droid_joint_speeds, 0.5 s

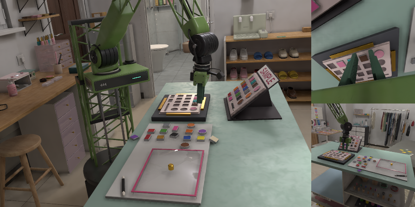R joints -14 43 105 -3 38 -30, 800 176 47, -9 -6 -99, 72 -69 -2, 30. Torso joints 648. Base. Camera 1817 -479 495, -86 38 -34, 43 90 -10

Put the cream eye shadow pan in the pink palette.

[0.12, 0.24, -0.62, -0.09, 0.61, 0.12, 0.71, 0.000, 0.000, 0.000, 0.000]
